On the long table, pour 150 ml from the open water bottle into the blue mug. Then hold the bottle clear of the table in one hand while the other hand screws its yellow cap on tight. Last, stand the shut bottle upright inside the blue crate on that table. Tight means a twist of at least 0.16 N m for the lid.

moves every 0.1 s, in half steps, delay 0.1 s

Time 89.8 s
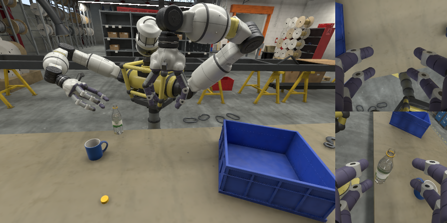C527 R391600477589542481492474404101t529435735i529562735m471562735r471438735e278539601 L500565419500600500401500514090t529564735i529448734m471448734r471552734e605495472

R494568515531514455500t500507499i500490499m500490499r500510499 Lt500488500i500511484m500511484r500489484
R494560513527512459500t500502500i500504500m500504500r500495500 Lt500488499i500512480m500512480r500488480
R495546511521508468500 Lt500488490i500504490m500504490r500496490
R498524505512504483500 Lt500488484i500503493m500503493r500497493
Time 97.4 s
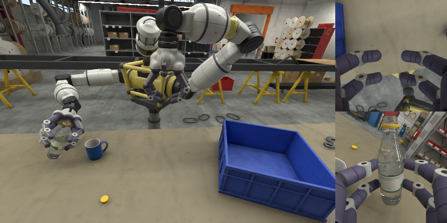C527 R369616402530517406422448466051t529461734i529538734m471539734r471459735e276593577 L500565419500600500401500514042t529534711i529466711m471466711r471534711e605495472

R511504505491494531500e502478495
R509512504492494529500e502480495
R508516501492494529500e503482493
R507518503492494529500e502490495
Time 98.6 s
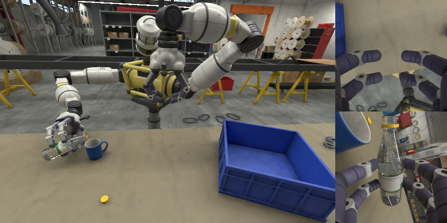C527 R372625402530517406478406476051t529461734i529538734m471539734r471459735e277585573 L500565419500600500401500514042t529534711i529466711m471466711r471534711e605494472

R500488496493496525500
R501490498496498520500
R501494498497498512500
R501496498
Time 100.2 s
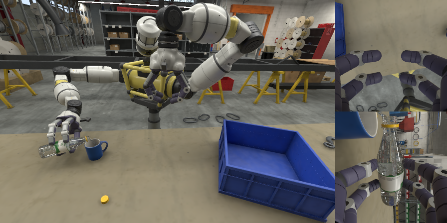C527 R372622401530517406499402482051t529461734i529538734m471539734r471459735e279577571 L500565419500600500401500514042t529534711i529466711m471466711r471534711e605495472

R498496499499500502500
R500496500
R502496501499500502500
R500498500499500502500
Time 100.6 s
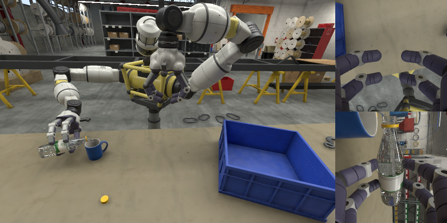C527 R372622401530517406500402482051t529461734i529538734m471539734r471459735e279577571 L500565419500600500401500514042t529534711i529466711m471466711r471534711e605495472

R500498500498500504500
hold
R502496501
R500496500501500503500
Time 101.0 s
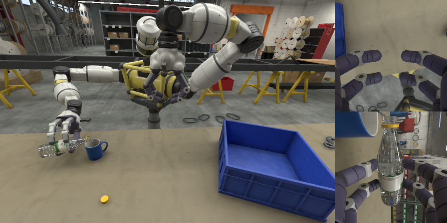C527 R372622400530517406502401483051t529461734i529538734m471539734r471459735e279576571 L500565419500600500401500514042t529534711i529466711m471466711r471534711e605495472

R500496500
R500496500499498502500
hold
R500498500499500502500
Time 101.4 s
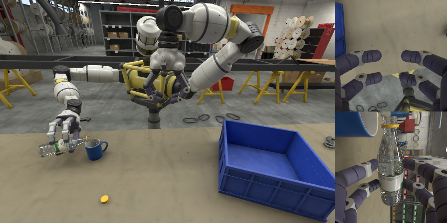C527 R372622400530517406504402483051t529461734i529538734m471539734r471459735e279575571 L500565419500600500401500514042t529534711i529466711m471466711r471534711e605495472

R502496501
R502496501499500502500
hold
R500498500499500502500
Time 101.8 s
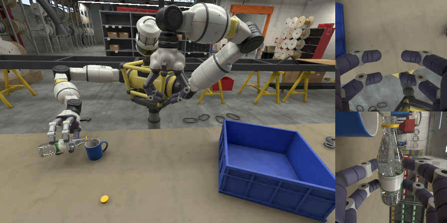C527 R372621400530517406505402483051t529461734i529538734m471539734r471459735e279575571 L500565419500600500401500514042t529534711i529466711m471466711r471534711e605495472

R500496500
R500496500499500502500
hold
hold
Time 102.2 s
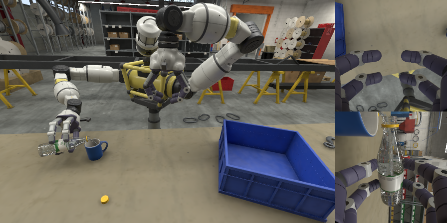C527 R372621400530517406506402484051t529461734i529538734m471539734r471459735e279574571 L500565419500600500401500514042t529534711i529466711m471466711r471534711e605495472

R500504500502500495500
R499510502504502486500
R498516505507504475500e492534508
R499516508509506469500e491540509
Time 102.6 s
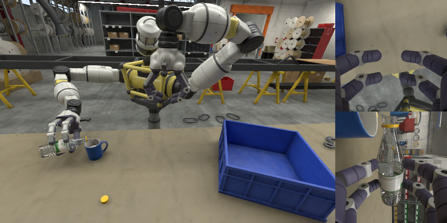C527 R372623401530518406496402480051t529461734i529538734m471539734r471459735e279578571 L500565419500600500401500514042t529534711i529466711m471466711r471534711e605495472

R499512506510506467500e491538511
R503510508511506465500
R503496508513508455500
R501474507515510447500
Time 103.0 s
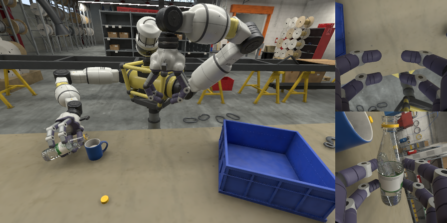C527 R372625402530518406473407474051t529461734i529538734m471539734r471459735e277583573 L500566419500600500401500514042t529534711i529466711m471466711r471534711e605496472

R496466505515510446500e495518511
R492466499515510446500e495514511
R487468494515510446500e496518509
R485474495518510445500e495528511
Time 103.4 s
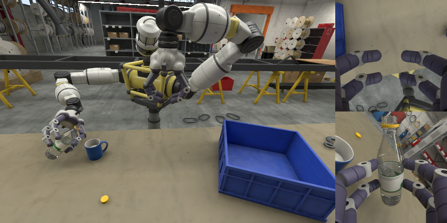C527 R371618402529517406433434467051t529461734i529538734m471539734r471459735e276588575 L500565419500600500401500514042t529534711i529466711m471466711r471534711e605495472

R484486493518510445500e496538509
R483488488515510446500e500546504
R484494486515510447500e502546501
R485492485513510447500e501546503
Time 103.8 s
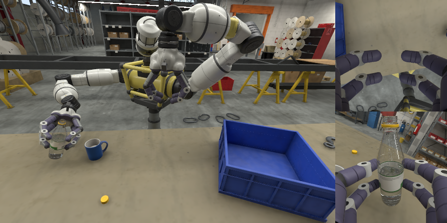C527 R367615400530518406410472466051t529461734i529538734m471539734r471459735e276595576 L500565419500600500401500514042t529534711i529466711m471466711r471534711e605495472

R488498488512508453500e505552498
R491496490509506465500e507558499
R495498496504504480500
hold
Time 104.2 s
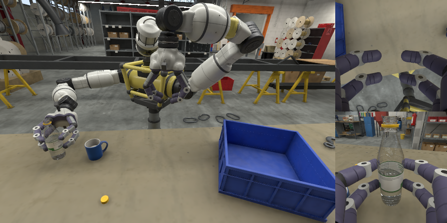C527 R365615398531518407405500469051t529461734i529538734m471539734r471459735e276601576 L500565419500600500401500514042t529534711i529466711m471466711r471534711e605495472

R500500500
hold
hold
hold
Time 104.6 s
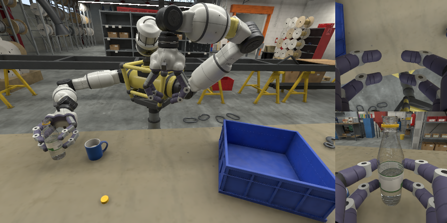C527 R365615398530517406405500469051t529461734i529538734m471539734r471459735e277604577 L500565419500600500401500514042t529534711i529466711m471466711r471534711e605495472

hold
hold
hold
hold
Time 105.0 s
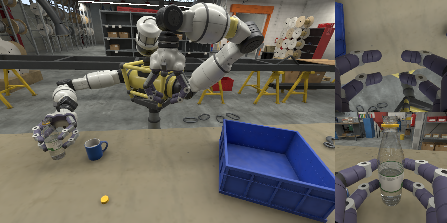C527 R365615398530517406405500469051t529461734i529538734m471539734r471459735e277604577 L500565419500600500401500514042t529534711i529466711m471466711r471534711e605495472

R500498500
hold
hold
hold
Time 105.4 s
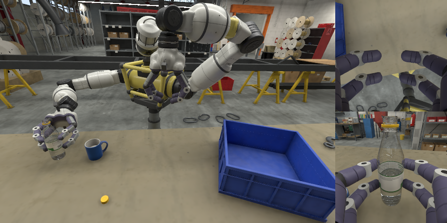C527 R365615398530517406405500469051t529461734i529538734m471539734r471459735e277604577 L500565419500600500401500514042t529534711i529466711m471466711r471534711e605495472

hold
hold
hold
R514478502 L484520482500504500500
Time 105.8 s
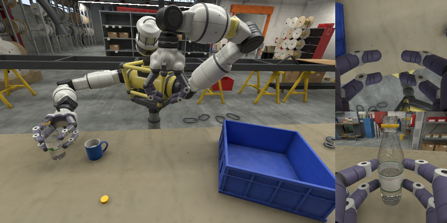C527 R365615398530517406405500469051t529461734i529538734m471539734r471459735e277604577 L500565419500600500401500514042t529534711i529466711m471466711r471534711e605495472

R528458506500498500500 L468542464500508500500
R541442507502496501500 L453562449500512500500
R549436508502494501500e501436483 L448568444500514500500
R561436511500492500500e504438480 L445570441499514502500
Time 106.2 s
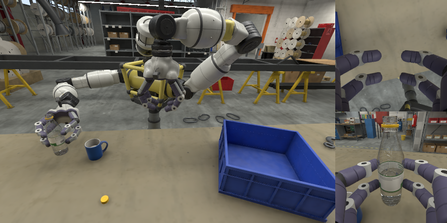C527 R373604399533517407406500467051t529461734i529538734m471539734r471459735e277597574 L492576410501600501403501522042t529534711i529466711m471466711r471534711e596496463

R567450512501490498500 L446572439499514502500
R577462514500488500500 L444570438497514503500
R580480518500488500500 L443570440497514503500
R584490517500488500500 L444570438496514505500
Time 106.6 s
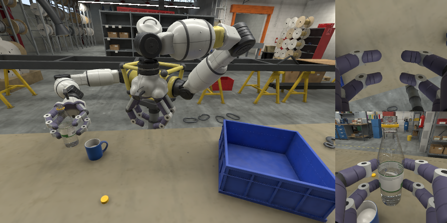C527 R388596402539518410408500460051t529461734i529538734m471539734r471459735e279590568 L480591398502600502405501532042t529534711i529466711m471466711r471534711e583499452

R585498516500488500500e519500467 L444572438496514505500
R585498516498488499500e518500469 L446572439496514505500
R586498518498488499500 L446570439497514503500
R582502517500488500500 L446570439497514503500
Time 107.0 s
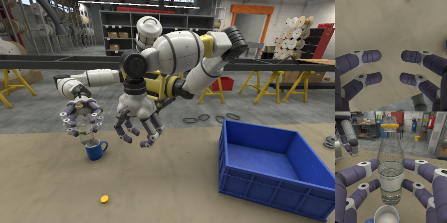C527 R405596405545517412411500454051t529461734i529538734m471539734r471459735e283590563 L470604386501600502409501541042t529534711i529466711m471466711r471534711e573502444

R583500515500488500500 L444570438496514505500e449540453
R585500516500488500500 L447570442496512505500e460560443
R583504515500488500500 L449570442496512505500e461564444
R583508515498488499500 L448572440497514503500e453556453
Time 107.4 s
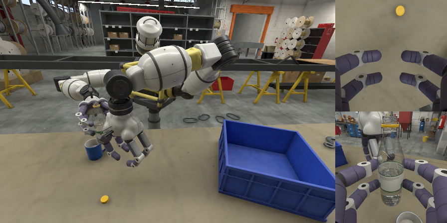C527 R425597409552518417415500447051t529461734i529538734m471539734r471459735e289591553 L458621373501600502414500551042t529534711i529466711m471466711r471534711e557515429

R580512516499488497500 L445572441497514503500e449556458
R583514519501488498500 L446570443495512502500e457570455
R580518516500490500500 L454568447495512502500e469584451
R583518515500488500500 L463556455496510505500e481578459
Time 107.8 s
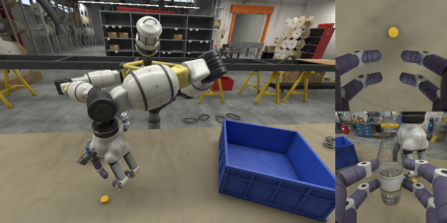C527 R440599412558518421419500441051t529461734i529538734m471539734r471459735e294594547 L448634362502600502419500558042t529534711i529466711m471466711r471534711e547526422

R580518516498488499500 L471540466496506505500e489560471
R577516514498490499500 L484522482497504503500e500536485
R574516515500490500500
R561514511500492500500 L499500497497500503500
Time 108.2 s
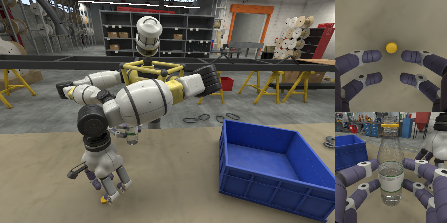C527 R460604415564518425424500435051t529461734i529538734m471539734r471459735e304599537 L443641356501600501422500562042t529534711i529466711m471466711r471534711e542539415

R545510511500492500500e521506481
R525506507e511500490
Re504492495
R500500500
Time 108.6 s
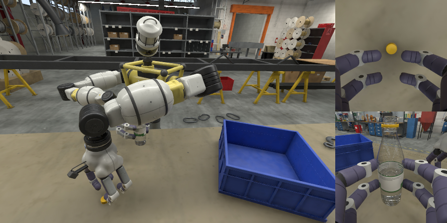C527 R466605417567518427426500432051t529461734i529538734m471539734r471459735e307600534 L443641356500600500421500562042t529534711i529466711m471466711r471534711e543539415

hold
L500502500t500499500i500501500m500501500r500499500
L500520500
L500542500
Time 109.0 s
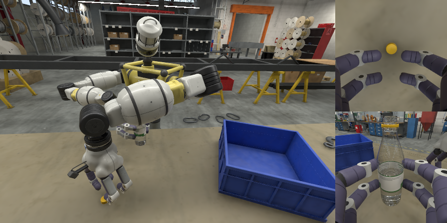C527 R466605417567518428427500432051t529461734i529538734m471539734r471459735e306600534 L443642356500600500421500562041t529533711i529467711m471467711r471533711e543540415

L500550500
L497542501
L499524502
hold
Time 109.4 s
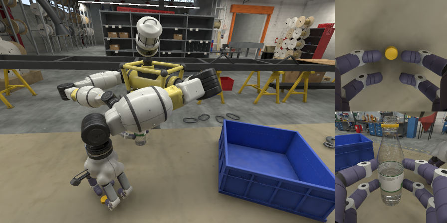C527 R466605417567518428427500432051t529461734i529538734m471539734r471459735e306600534 L443651356500600500421500562040t529533711i529467711m471467711r471533711e543542414

hold
L500498500
Lt500496500i500505500m500505500r500495500
Lt500488500i500512500m500512500r500488500
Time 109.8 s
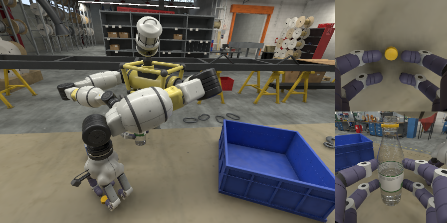C527 R466605417567518428427500432051t529461734i529538734m471539734r471459735e306600534 L443651356500600500421500562040t529533711i529467711m471467711r471533711e543543414

Li500512500m500512500r500488500
Lt500491500i500505500m500505500r500495500
L500500500t500504499
Lt500502497i500505497m500502498r500498498
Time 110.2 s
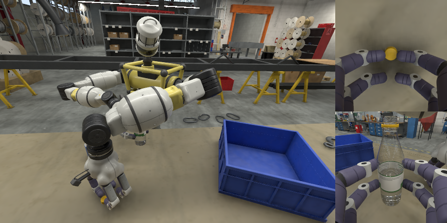C527 R466605417567518428427500432051t529461734i529538734m471539734r471459735e306600534 L442651356500600500421500562023t529523712i529475712m471478711r471522711e543542414

Li500506497m500504498r500496498
Lt500498499i500506498m500506498r500494498
Lt500496500
Lt500495499i500506498m500504499r500496499
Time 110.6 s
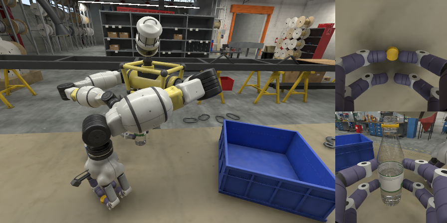C527 R466605417567518428427500432051t529461734i529538734m471539734r471459735e306600534 L443651356500600500421500562023t529527710i529478710m471482709r471518709e543543414

Lt500494498i500508497m500504499r500496499
Lt500494497i500509496m500504498r500496498
Lt500493497i500510496m500504499r500496499
hold
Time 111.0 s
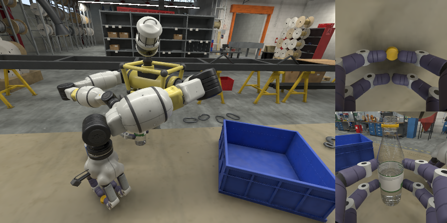C527 R466605417567518428427500432051t529461734i529538734m471539734r471459735e306600534 L443651356500600500421500562023t529526711i529478711m471486707r471514707e543543414

hold
hold
L500482500
L500458500500498500500
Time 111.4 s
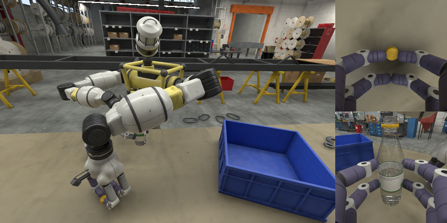C527 R466605417567518428427500432051t529461734i529538734m471539734r471459735e306600534 L443650356500600500421500562022t529526711i529478711m471488707r471512707e543542414

L499434508500484500500e505476509
L497426516500466500500e506472511
L497430521501450498500e507470514
L497436527501442498500e505472513
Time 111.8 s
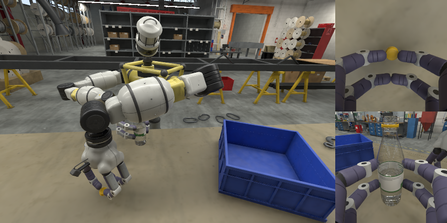C527 R466605417567518428427500432051t529461734i529538734m471539734r471459735e306600534 L442636359500600500410500543022t529526711i529478711m471488707r471512707e545536416

L496440529501436498500e504470515
L499442528503436499500e504472515
L497442527502438501500e505474513
L497442527503438499500e503478512
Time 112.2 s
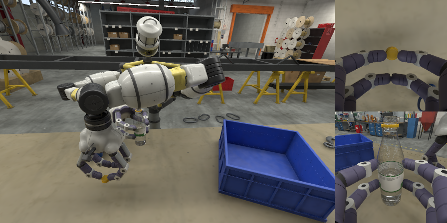C527 R466605417567518428427500432051t529461734i529538734m471539734r471459735e306600534 L442623365499600499400499497022t529526711i529478711m471488707r471512707e547530420

L498440530503436499500e503478512
L496440529503436499500e503480512
L500436529501436498500e503478512
L501432527501436498500e505478513
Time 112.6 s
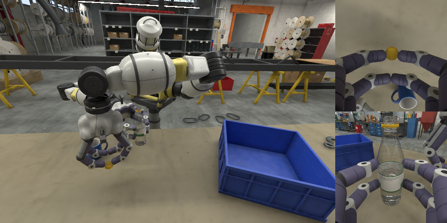C527 R466605417567518428427500432051t529461734i529538734m471539734r471459735e306600534 L442610371500600499413499451022t529526711i529478711m471488707r471512707e548525422

L505426524502438501500e507476514
L509422524502436501500e506476516
L512422523503438499500e504478515
L509420524503438499500e502478514
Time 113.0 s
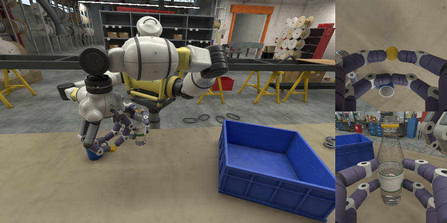C527 R466605417567518428427500432051t529461734i529538734m471539734r471459735e306600534 L443594376499600499445499416022t529526711i529478711m471488707r471512707e551519426

L510418522503436499500e501480513
L512416523503436499500e500484511
L511420525503436499500e499488508
L511422525501436498500e497490507
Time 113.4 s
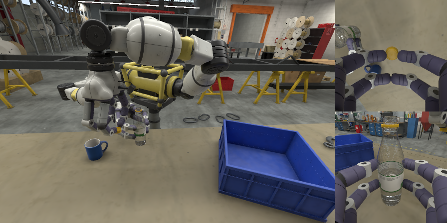C527 R466605417567518428427500432051t529461734i529538734m471539734r471459735e306600534 L445577381499600499490499401022t529526711i529478711m471488707r471512707e552515429

L513430525501436498500e500484511
L517444527503436499500e506478516
L524468530503438499500e518478519
L529488533503438499500e528478521
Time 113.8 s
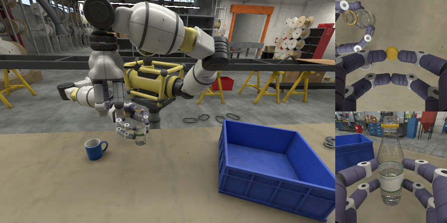C527 R466605417567518428427500432051t529461734i529538734m471539734r471459735e306599534 L449565387499600499537499407022t529526711i529478711m471488707r471512707e555511432

L532500536503438499500e537482521
L531506538503438499500e541484520
L534510537503436499500e543484521
L534510537502438501500e543486521
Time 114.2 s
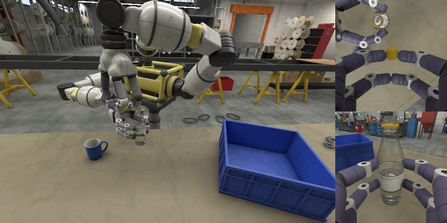C527 R466605417567518428427500432051t529461734i529538734m471539734r471459735e306599534 L455566393500600499571499430022t529526711i529478711m471488707r471512707e561508436

L534510537502438501500e542486523
L531508533503446499500e536486522
R500498500 L524506526504456500500e525490518
L518506519503468499500e519494513
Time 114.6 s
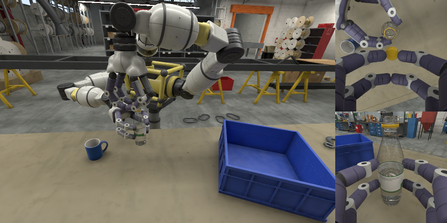C527 R466605417567518428427500432051t529461734i529538734m471539734r471459735e306600534 L462568401500600499594500467022t529526711i529478711m471488707r471512707e570504441

L509502510503484499500
hold
hold
hold
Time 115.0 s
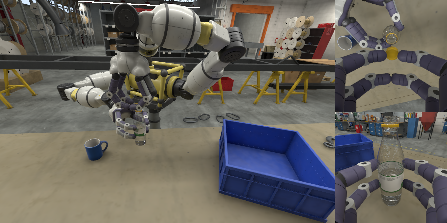C527 R466605417567518428427500432051t529461734i529538734m471539734r471459735e307600534 L463568403500600500597500477022t529526711i529478711m471488707r471512707e573504442

L502504510500500500500
L504506521
L506508527
L505506524
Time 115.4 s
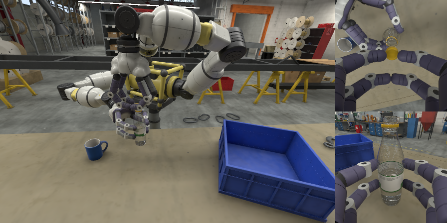C527 R466605417567518428427500432051t529461734i529538734m471539734r471459735e306600534 L464569405500600500597500477022t529526711i529478711m471488707r471512707e574503443

L503510517
L503514512
L501514507
L501510503
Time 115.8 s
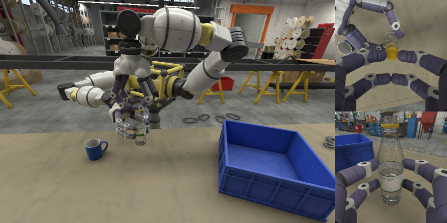C527 R466605417567518428427500432051t529461734i529538734m471539734r471459735e306600534 L465572409500600500597500477022t529526711i529478711m471488707r471512707e576503444

L500508500
L500510500
L500510500
L500512500e503508493
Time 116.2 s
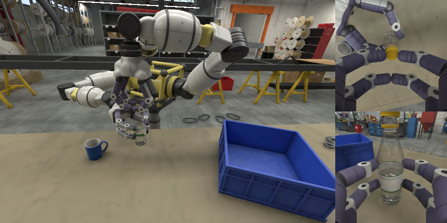C527 R466605417567517428427500432051t529461734i529538734m471539734r471459735e307600534 L465574409500600500597500477022t529526711i529478711m471488707r471512707e576504444

L500510500
L500508500
L500506500
hold
